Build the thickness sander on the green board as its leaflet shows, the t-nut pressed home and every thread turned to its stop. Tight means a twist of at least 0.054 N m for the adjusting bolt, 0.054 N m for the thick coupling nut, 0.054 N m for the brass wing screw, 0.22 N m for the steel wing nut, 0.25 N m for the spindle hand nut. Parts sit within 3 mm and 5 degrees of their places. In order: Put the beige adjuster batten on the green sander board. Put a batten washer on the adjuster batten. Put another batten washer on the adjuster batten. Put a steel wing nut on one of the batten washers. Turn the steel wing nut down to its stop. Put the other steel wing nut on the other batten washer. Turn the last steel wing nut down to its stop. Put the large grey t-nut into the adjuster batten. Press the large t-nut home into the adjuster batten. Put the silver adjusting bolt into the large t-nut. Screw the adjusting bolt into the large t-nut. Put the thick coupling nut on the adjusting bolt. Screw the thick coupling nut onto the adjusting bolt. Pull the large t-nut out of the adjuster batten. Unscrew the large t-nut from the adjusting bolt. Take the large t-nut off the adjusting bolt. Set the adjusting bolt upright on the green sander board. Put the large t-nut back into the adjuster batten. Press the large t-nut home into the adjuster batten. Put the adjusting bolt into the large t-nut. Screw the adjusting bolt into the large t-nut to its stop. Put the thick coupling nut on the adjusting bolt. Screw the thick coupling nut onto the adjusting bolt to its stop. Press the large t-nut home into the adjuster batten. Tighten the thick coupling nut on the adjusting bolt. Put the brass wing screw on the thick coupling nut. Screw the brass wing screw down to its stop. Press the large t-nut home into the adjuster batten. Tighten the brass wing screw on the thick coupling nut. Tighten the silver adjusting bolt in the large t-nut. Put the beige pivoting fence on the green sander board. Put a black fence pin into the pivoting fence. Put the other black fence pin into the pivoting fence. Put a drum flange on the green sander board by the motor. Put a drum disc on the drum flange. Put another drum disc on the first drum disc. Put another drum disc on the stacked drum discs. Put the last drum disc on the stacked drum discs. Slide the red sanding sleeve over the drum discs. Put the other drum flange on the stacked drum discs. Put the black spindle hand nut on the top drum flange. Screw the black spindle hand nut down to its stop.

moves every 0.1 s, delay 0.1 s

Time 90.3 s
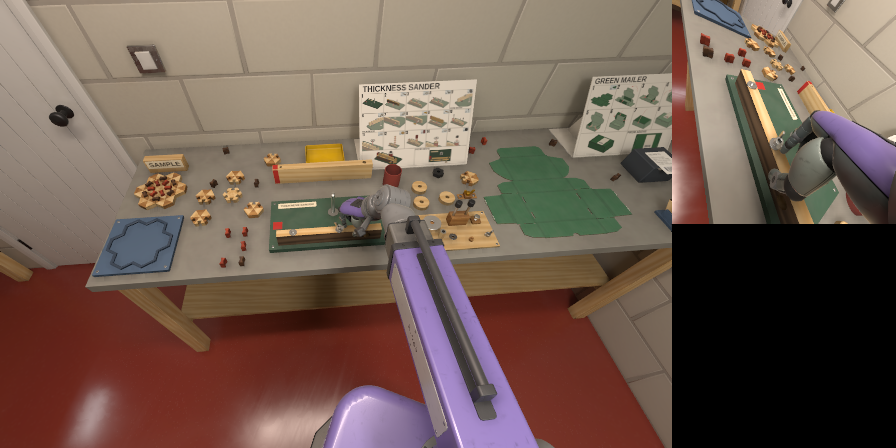C552 R505682386500600500434500575010t515527622i515568623m507537586r491532578l482532570e530629343

hold
Ri500497500
Ri500498500
R501499499500497500500i500499500
R502495502500479500500i500499500
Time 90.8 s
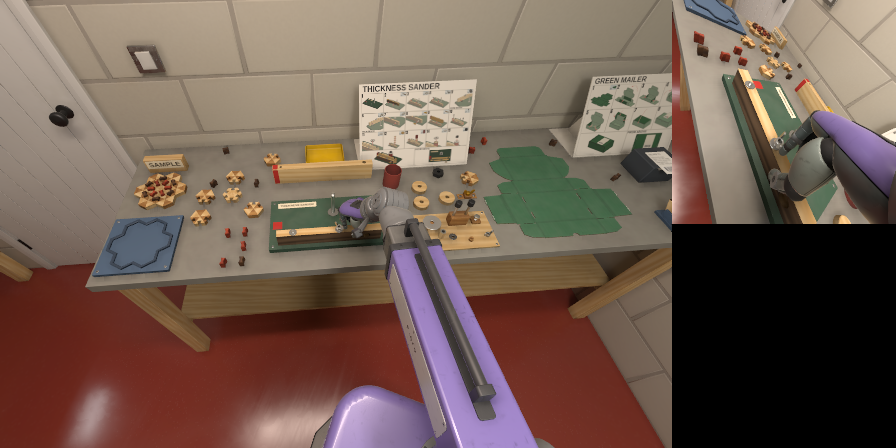C552 R504682385500600500435500576008t515527622i515565623m507537586r491532578l482532570e529629341

R503489506500457500500i500501500
R498489509500443500500
R491492510500438500500i499503500
R484497511499437500500i500503500
R482498511499438500500
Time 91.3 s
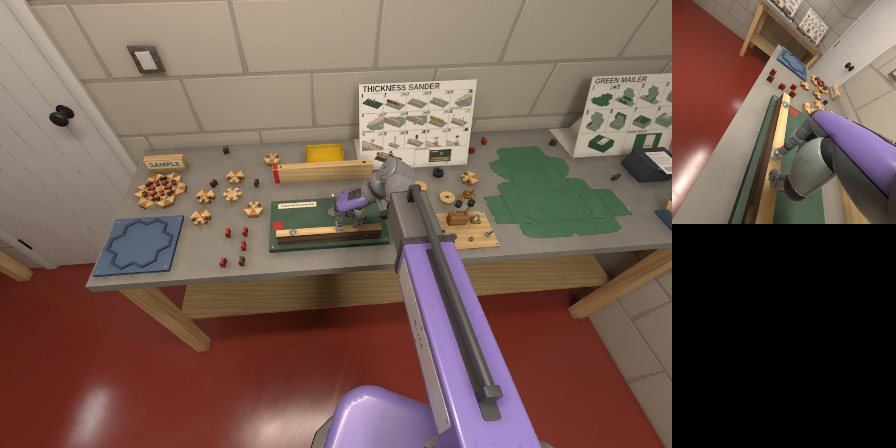C552 R502679389501600501400501505009t515527622i515566623m507537586r491532578l482532570e533627362

R485504511499437500500
R491509509499443500500
R498509508498477500500
R504504507499517500500
R510500504500542500500
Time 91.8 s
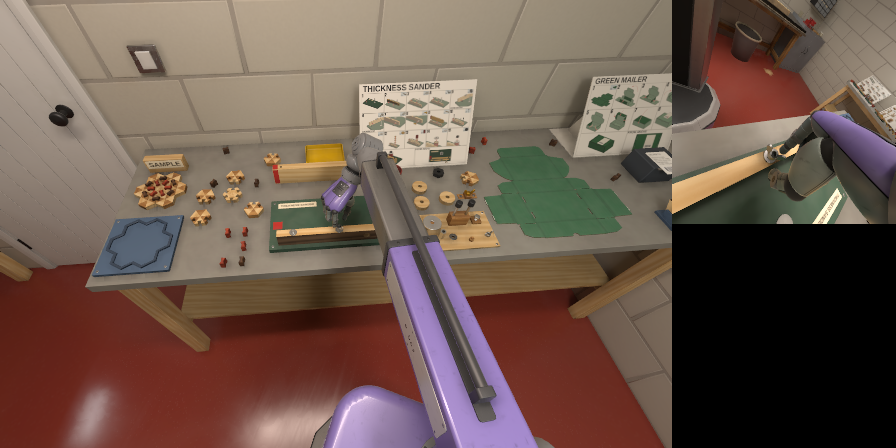C552 R497682394500600500423500436010t515527622i515568623m507537586r491532578l482532570e520629389

R513499501500549501500
R514499497500550501500
R515499494501551500500
R514499488501550500500i500496500
R512499483501550500500i500495499
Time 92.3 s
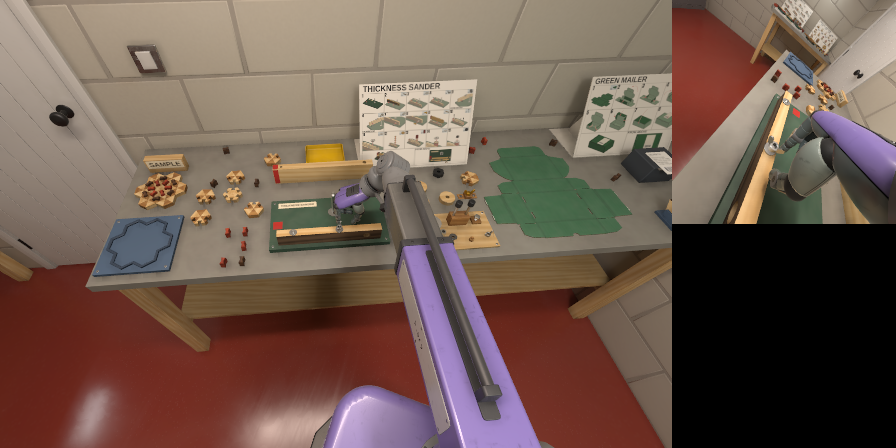C552 R503682393500600500401500514012t515527622i515571623m507537586r491532578l482532570e532630371

R506500480501550500500i500494499
R501499479501545500500i500493499
R500493487501511500500i500492499
R502488498501471500500i501492499
R498489508501445500500
